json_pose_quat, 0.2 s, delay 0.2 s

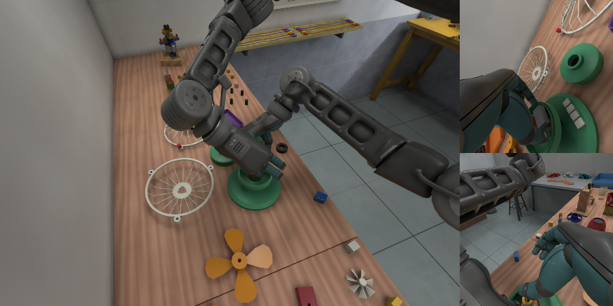R 388 35 174, -54 -20 -81, -33 94 -1, 54, tips 19 12 125, 24 81 125, 6 81 125, -10 40 66. L 386 -31 95, 10 38 -92, -97 26 0, 28, tips 15 -17 124, 15 -77 125, 7 -44 74, -10 -41 66. Base. Camera 568 296 560, -21 -61 -76, -94 34 -1
{"right": {"position": [0.388, 0.035, 0.174], "rotation": [0.299, 0.158, -0.939, 0.058], "gripper": 0.054, "thumb": [0.019, 0.012, 0.125], "index": [0.024, 0.081, 0.125], "middle": [0.006, 0.081, 0.125], "ring": [-0.010, 0.040, 0.066]}, "left": {"position": [0.386, -0.031, 0.095], "rotation": [0.158, -0.597, 0.777, 0.121], "gripper": 0.028, "thumb": [0.015, -0.017, 0.124], "index": [0.015, -0.077, 0.125], "middle": [0.007, -0.044, 0.074], "ring": [-0.010, -0.041, 0.066]}, "base": [0.000, 0.000, 0.000]}

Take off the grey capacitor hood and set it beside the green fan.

{"right": {"position": [0.385, 0.034, 0.168], "rotation": [0.299, 0.159, -0.939, 0.053], "gripper": 0.053, "thumb": [0.006, 0.014, 0.123], "index": [0.024, 0.082, 0.125]}, "left": {"position": [0.383, -0.032, 0.095], "gripper": 0.029, "index": [0.015, -0.078, 0.125], "ring": [-0.010, -0.040, 0.066]}}
